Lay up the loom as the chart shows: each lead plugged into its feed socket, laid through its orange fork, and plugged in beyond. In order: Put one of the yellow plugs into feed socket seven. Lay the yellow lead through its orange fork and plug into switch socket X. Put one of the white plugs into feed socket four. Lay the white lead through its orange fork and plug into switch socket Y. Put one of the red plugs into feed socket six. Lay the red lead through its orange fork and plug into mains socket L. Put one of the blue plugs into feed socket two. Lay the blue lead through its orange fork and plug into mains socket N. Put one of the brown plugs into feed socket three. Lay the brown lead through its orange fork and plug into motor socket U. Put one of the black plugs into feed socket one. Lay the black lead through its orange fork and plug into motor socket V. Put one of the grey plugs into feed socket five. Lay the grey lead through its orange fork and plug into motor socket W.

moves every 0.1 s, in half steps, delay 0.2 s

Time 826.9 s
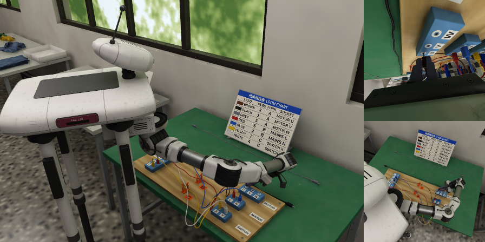C529 R572753550433570523468500405012e539686488

R501524498
hold
hold
R500508500497500497500
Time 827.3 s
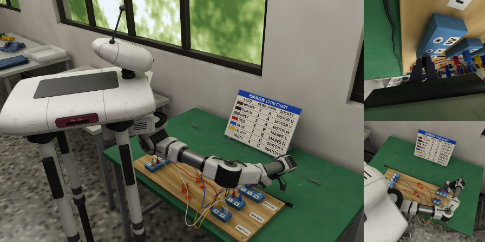C529 R572756550432570524468501405012e539688488

R500502500
R501500498
R501496498
hold
hold
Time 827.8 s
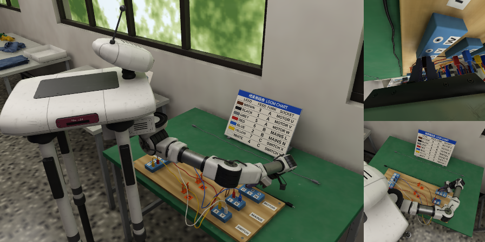C529 R572756550433570523468500405012e539688488

R503496499500500500510
R503496499500500500509
hold
hold
R500498500
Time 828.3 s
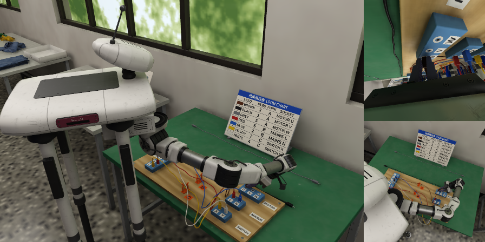C529 R572756550433571523468500405012e539688488

hold
R502496501
R505488498
R513472495
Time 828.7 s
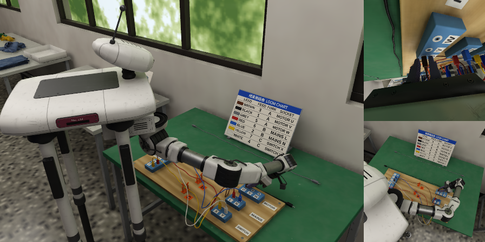C529 R572755550433571523468500405021e539687488

R522454494
R523440497503496499500
R514436504506492496500
R501436513512486492500
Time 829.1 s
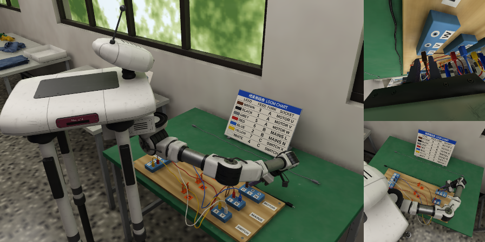C529 R575749549433571523468500405021e540684489

R485436526517480490500
R472438536521476487500
R464444544521474485500
R460452548523472486500
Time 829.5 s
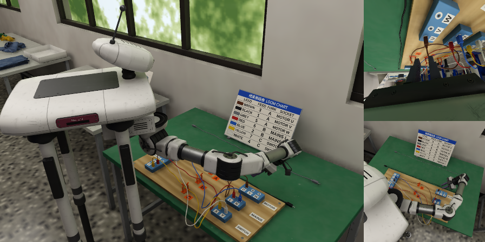C529 R575736552435572522477509403021e540678488

R459460552523472486500
R455470555525472487500
R452476558525472487500
R450484562523472486500
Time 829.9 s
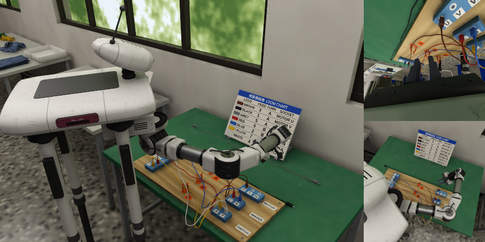C529 R568726562439576522498526404021e538675486

R449490565523474486500
R446494566525474487500
R446494566526472485500
R446496566524472484500
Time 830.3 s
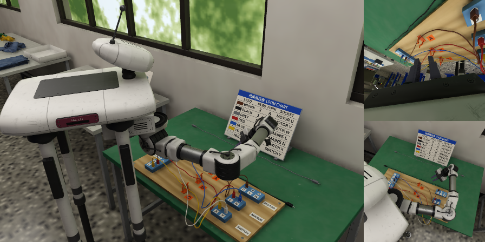C529 R557722574442578523521541411021e538677487

R446496566523472486500
R447498565523472486500
R447498565526474485500
R447502565526474485500
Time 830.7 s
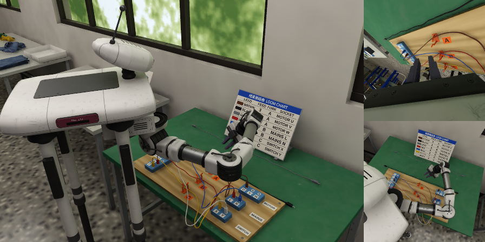C529 R546721588446580526543552426021e541681490

R447502565523472486500
R450504564523472486500
R450506564526472485500e517530537
R450508564526474485500e516532544
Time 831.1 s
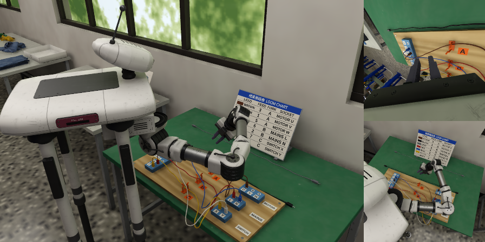C529 R535721602449581529561558446021e545685497

R448508563523474486500
R449510561523472486500
R450512562524472484500
R450514562524474484500
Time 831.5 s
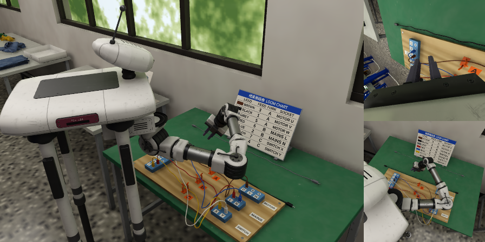C529 R524723615452581534576558470021e549690506

R450514562526474485500
R451516560526472485500
R451518560524472484500
R451518560523472486500
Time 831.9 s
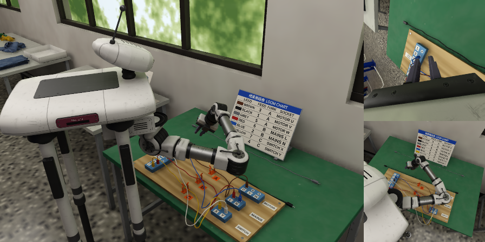C529 R514725628454580538586551496021e552694517

R451518560523474486500
R451518560526474485500
R449518559526472485500
R451518560524472484500
